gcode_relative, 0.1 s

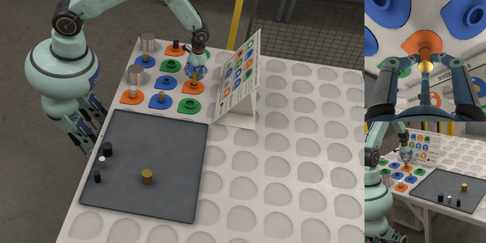R 523 112 75, 1 0 -100, 92 39 1, 25, tips 0 -20 146, 18 11 146, -18 11 146. Base. Camera 595 -1305 1292, -5 67 -74, 98 16 7

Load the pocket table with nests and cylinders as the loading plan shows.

G91 G1 X-0.2 Y-0.4 Z-4.0 A-0.3 B0.0 C0.0 S10.3
